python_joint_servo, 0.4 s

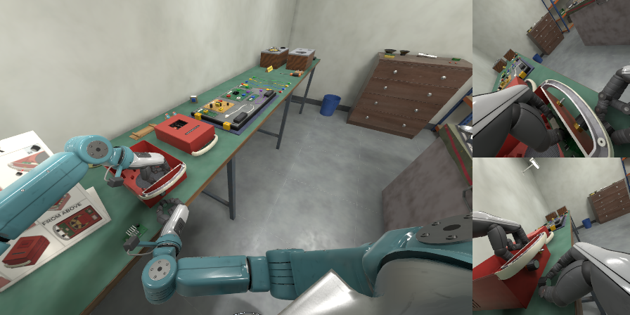R joints 32 -5 -64 86 121 87 -24, 538 33 12, 88 32 -34, 35 -94 3, 6, tips 15 32 124, 15 62 125, 7 44 67. L joints 83 17 -69 67 82 -61 -27, 620 21 50, 1 0 -100, -37 93 0, 9, tips 16 -29 124, 15 -63 124, 6 -45 62. Torso joints 205. Base. Head -29 43. Camera 182 -39 483, 64 -35 -68, -48 -88 0
right.servo_j([0.553, -0.094, -1.125, 1.508, 2.105, 1.524, -0.417])
right.gripper.move(0.006)
right.move_thumb(0.015, 0.032, 0.124)
right.move_index(0.015, 0.062, 0.125)
right.move_middle(0.007, 0.044, 0.067)
left.servo_j([1.444, 0.291, -1.206, 1.162, 1.426, -1.072, -0.464])
left.gripper.move(0.009)
left.move_thumb(0.016, -0.029, 0.124)
left.move_index(0.015, -0.063, 0.124)
left.move_middle(0.006, -0.045, 0.062)
torso.move(0.205)
base.move(0.000, 0.000, 0.000)
head.move(-0.499, 0.751)

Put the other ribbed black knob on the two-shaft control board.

right.servo_j([0.591, 0.012, -1.166, 1.657, 2.197, 1.549, -0.451])
right.gripper.move(0.000)
right.move_thumb(0.016, 0.045, 0.120)
right.move_index(0.017, 0.049, 0.121)
right.move_middle(0.007, 0.044, 0.064)
left.servo_j([1.413, 0.283, -1.214, 1.138, 1.424, -1.047, -0.493])
left.gripper.move(0.000)
left.move_thumb(0.022, -0.075, 0.099)
left.move_index(0.024, -0.022, 0.099)
